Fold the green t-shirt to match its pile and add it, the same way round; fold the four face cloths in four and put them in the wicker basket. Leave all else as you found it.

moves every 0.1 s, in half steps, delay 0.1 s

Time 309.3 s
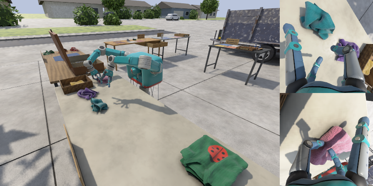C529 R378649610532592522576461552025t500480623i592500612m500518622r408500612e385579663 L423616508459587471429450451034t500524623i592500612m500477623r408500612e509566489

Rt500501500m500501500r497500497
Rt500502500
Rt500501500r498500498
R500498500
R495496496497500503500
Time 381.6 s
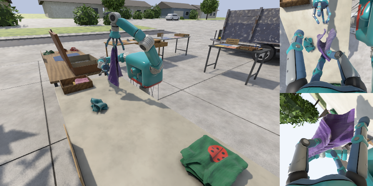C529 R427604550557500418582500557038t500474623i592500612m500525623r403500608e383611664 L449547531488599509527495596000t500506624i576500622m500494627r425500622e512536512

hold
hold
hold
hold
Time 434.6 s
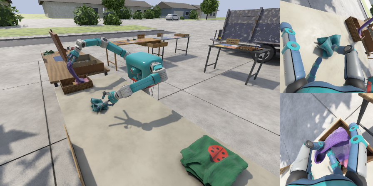C529 R325590575446576463563565543001t500486622i576500622m500501623r424500622e395555655 L436626453424555533449417522040t500527623i595500610m500473623r404500608e537586476

R493500496
R497498497
R498496499
hold
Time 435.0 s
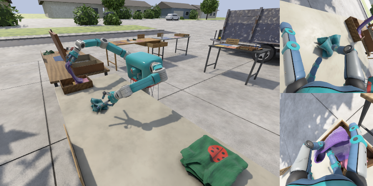C529 R323591574445574462562567542001t500486622i576500622m500501623r424500622e395557653 L436626453424555533449417522040t500527623i595500610m500473623r404500608e537586476

hold
hold
R497496497499500502500
R491496495497500503500
R484500491496500505500
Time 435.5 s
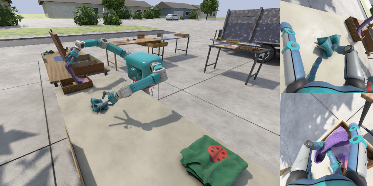C529 R322591573445574462561567542001t500486622i576500622m500501623r424500622e395557652 L436626453424555533449417522040t500527623i595500610m500473623r404500608e537586476

R478500486496500507500
R476502485495500509500
R479502488494500508500
R482508490495500506500
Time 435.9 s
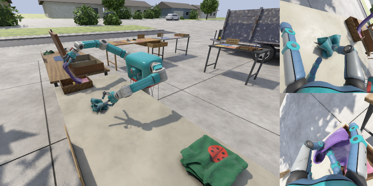C529 R317592570441570459557572539001t500486622i576500622m500501623r424500622e394560649 L436626453424555533449417522040t500527623i595500610m500473623r404500608e537586476

R484514491496500505500
R488522493496500505500
R491526495
R494520498497500503500
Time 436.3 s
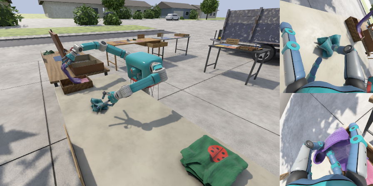C529 R314596568439567457555575538001t500486622i576500622m500501623r424500622e393563647 L436626453424555533449417522040t500527623i595500610m500473623r404500608e537586476

R498512499
R502506501
hold
hold
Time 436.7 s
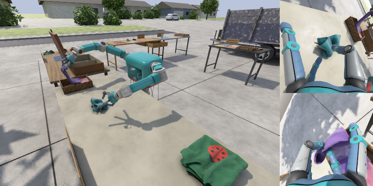C529 R313599568438565457554576537001t500486622i576500622m500501623r424500622e392565647 L436626453424555533449417522040t500527623i595500610m500473623r404500608e537586476

hold
hold
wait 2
R498500499
R493504496499500502500
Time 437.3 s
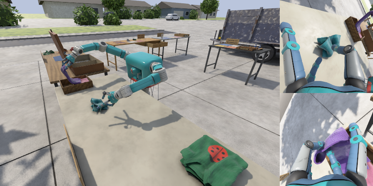C529 R313599568438566457554576537001t500486622i576500622m500501623r424500622e392565647 L436626453424555533449417522040t500527623i595500610m500473623r404500608e537586476

R486514491499500504500
R481520489498500506500
R481526489496500505500
R482528490496500505500
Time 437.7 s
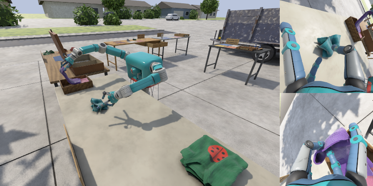C529 R309603566436563456552577536001t500486622i576500622m500501623r424500622e391568644 L436626453424555533449417522040t500527623i595500610m500473623r404500608e537586476

R484530491
R486530491497502503500
R490532494497502503500
R491530495
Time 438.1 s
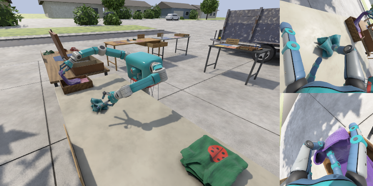C529 R306611563435561455551579534001t500486622i576500622m500501623r424500622e390574641 L436626453424555533449417522040t500527623i595500610m500473623r404500608e537586476

R494522498
R498512499
R500504500499500502500
R502500501
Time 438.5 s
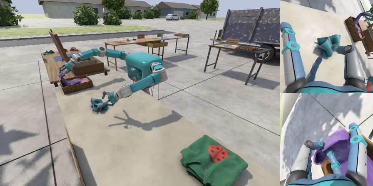C529 R305616563434560455550580534001t500486622i576500622m500501623r424500622e390578639 L436626453424555533449417522040t500527623i595500610m500473623r404500608e537585476

hold
hold
hold
hold
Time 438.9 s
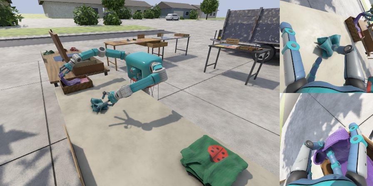C529 R305616563434560455550580534001t500486622i576500622m500501623r424500622e390578639 L436626453424555533449417522040t500527623i595500610m500473623r404500608e537585476

R498494499499500502500
R493494496496500505500
R488494493495500509500
R485494490494500510500
R485492487494500510500
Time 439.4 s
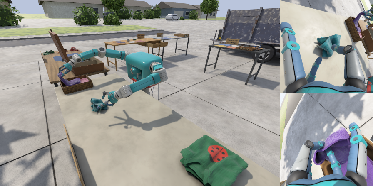C529 R303615562432557453547582532002t500486622i576500622m500501623r424500622e390579638 L436626453424555533449417522040t500527623i595500610m500473623r404500608e537586476

R483492489492500509500
R486494491494500508500
R491494495495500506500
R497496497
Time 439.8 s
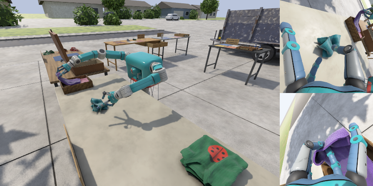C529 R299614559429550451541587528002t500486622i576500622m500501623r424500622e390583635 L436626453424555533449417522040t500527623i595500610m500473623r404500608e537586476

hold
hold
hold
R503498503
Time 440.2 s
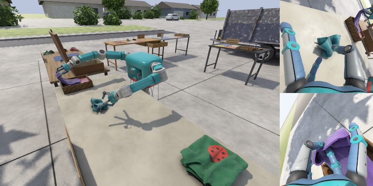C529 R298614558428549450540587527001t500486622i576500622m500501623r424500622e390584634 L436626453424555533449417522040t500527623i595500610m500473623r404500608e537585476

R503502503501500498500
R507506504504500495500
R512512505505500494500
R516514509506500492500
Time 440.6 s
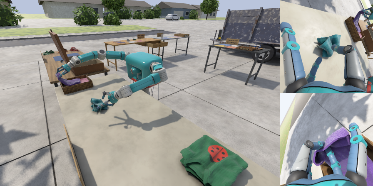C529 R299616559429551451542586529001t500486622i576500622m500501623r424500622e390584634 L436626453424555533449417522040t500527623i595500610m500473623r404500608e537586476

R521520512506500490500
R524520515507500488500
R528516516509500486500
R533510517509500486500
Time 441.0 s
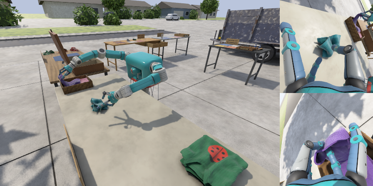C529 R304621561434559454549581533001t500486622i576500622m500501623r424500622e389582637 L436626453424555533449417522040t500527623i595500610m500473623r404500608e537586476

R533508520509500486500
R536508522510500488500
R537506521509500486500e502472520
R536506522509500486500
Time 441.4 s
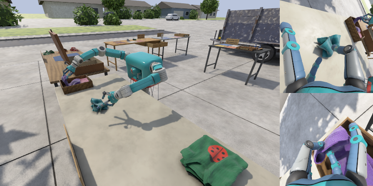C529 R311624566440568459557573538001t500486622i576500622m500501623r424500622e389576643 L436626453424555533449417522040t500527623i595500610m500473623r404500608e537586476

R536508522507498488500
R534510521507500488500
R536510520508500491500
R536510520508500491500
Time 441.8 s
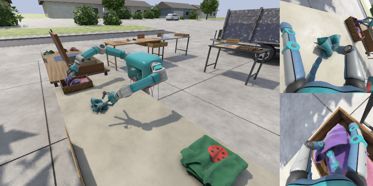C529 R319627570447576463563565542001t500486622i576500622m500501623r424500622e389572647 L436626453424555533449417522040t500527623i595500610m500473623r404500608e537586476

R533510520506500490500
R531512519506500490500
R528512516506500492500
R522508514505500494500
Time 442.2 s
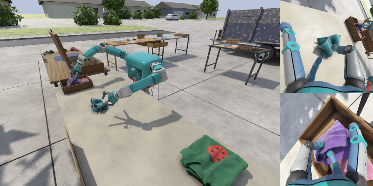C529 R326630574452581467567558546001t500486622i576500622m500501623r424500622e389569651 L436626453424555533449417522040t500527623i595500610m500473623r404500608e537586476

R519506511504500495500
R514504509501500496500
R509502505501500496500
R503500503501500498500
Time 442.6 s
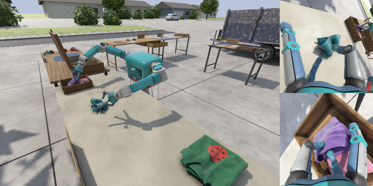C529 R329632576455584469569555547001t500486622i576500622m500501623r424500622e389568653 L436626453424555533449417522040t500527623i595500610m500473623r404500608e537586476

hold
R502496501
hold
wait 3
R505498507499500502500
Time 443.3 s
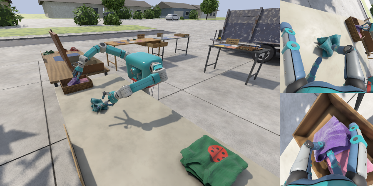C529 R330632577455584469569554547001t500487622i576500622m500501623r424500622e389568653 L436626453424555533449417522040t500527623i595500610m500473623r404500608e537586476

R508502509497500503500
R508502512496500505500
R509502511
R508500506499500502500
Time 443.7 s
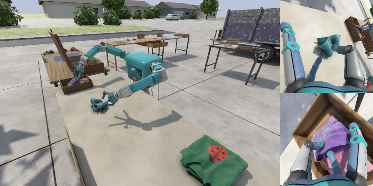C529 R331633578453582468568557546001t500486622i576500622m500501623r424500622e390567656 L436626453424555533449417522040t500527623i595500610m500473623r404500608e537586476

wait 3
Rm500477482r500500499
Rt500510495i504500498m500485488r495500497
Rt500501499i513500493m500503497r486500492
Rt500493501i514500492m500518500r485500491
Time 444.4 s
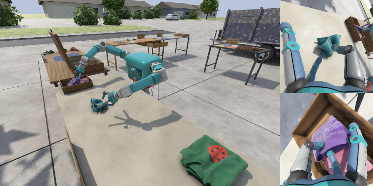C529 R331633579453582467568557546002t500486622i576500621m500501623r424500622e390566657 L436626453424555533449417522040t500527623i595500610m500473623r404500608e537586476

Rt500492502i511500493m500519500r486500491
Rt500492502i510500492m500519500r490500492
Rt500497501i508500494m500509501
Rm500503501
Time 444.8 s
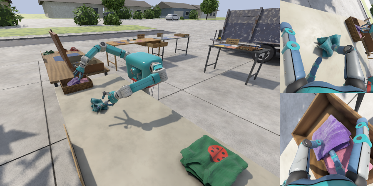C529 R331633579453582467568557546026t500479623i590500613m500519622r406500611e390566657 L436626453424555533449417522040t500527623i595500610m500473623r404500608e537586476

Rm500499501r498500498
Rr498500498
Rr498500498
R508496506501500498500
R517494514504500495500r496500496
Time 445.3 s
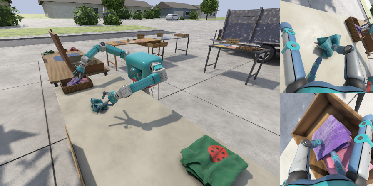C529 R331633579453582467568557546030t500478623i596500609m500522623r408500612e390566657 L436626453424555533449417522040t500527623i595500610m500473623r404500608e537586476

R526490519506500492500
R533486520506498490500
R534484521507500488500
R534482518509500489500e509480511
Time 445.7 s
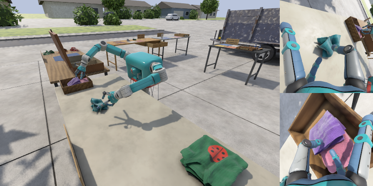C529 R336632582458586470571552548030t500478623i596500609m500521623r408500612e390564660 L436626453424555533449417522040t500527623i595500610m500473623r404500608e537586476

R534476516508500491500
R532472514505500491500
R529468512505500491500
R526464509506500492500
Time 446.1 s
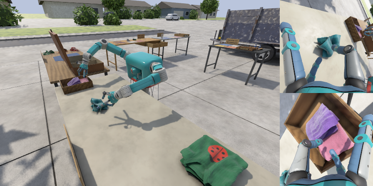C529 R344628586464590475574544551030t500478623i596500609m500521623r408500612e392560663 L436626453424555533449417522040t500527623i595500610m500473623r404500608e537586476

R522466505505500494500
R516472503502500494500
R509482502
hold
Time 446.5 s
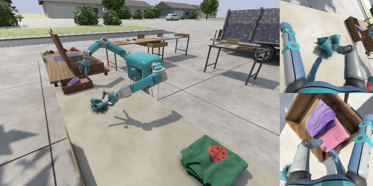C529 R348622587469593478576538552030t500478623i596500609m500521623r408500612e394557664 L436626453424555533449417522040t500527623i595500610m500473623r404500608e537586476

hold
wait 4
R500498500
hold
hold
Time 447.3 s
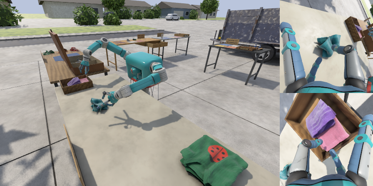C529 R348621587469593478577538552030t500478623i596500609m500521623r408500612e394557664 L436626453424555533449417522040t500527623i595500610m500473623r404500608e537586476

hold
R497500500500500503500t500493500m500507500
R491504498499500504500t500485500m500515500
R482510493494500508500
R476516491493500512500
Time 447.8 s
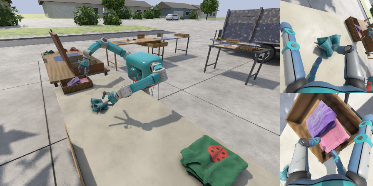C529 R347622586467592477576540552047t500469624i596500609m500530624r408500612e394557663 L436626453424555533449417522040t500527623i595500610m500473623r404500608e537586476

R475520489493500512500
R476522488491500514500
R476524488491500514500
R476524488493498512500
